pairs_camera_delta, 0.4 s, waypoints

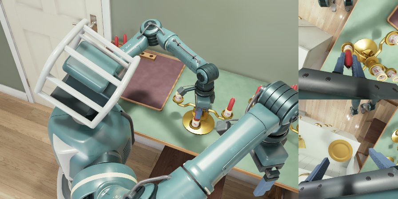R 222 152 661, -4 70 71, -20 -70 68, 110. L 194 55 1168, -4 69 72, 7 -72 69, 19. Base. Camera 1040, 4 -70 -71

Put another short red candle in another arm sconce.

R: position x=+0 y=+0 z=+0 | L: rotation rx=-0.4 ry=-0.1 rz=+0.3 grip=+14 | base forward=+0 left=+0 turn_left=+0.0
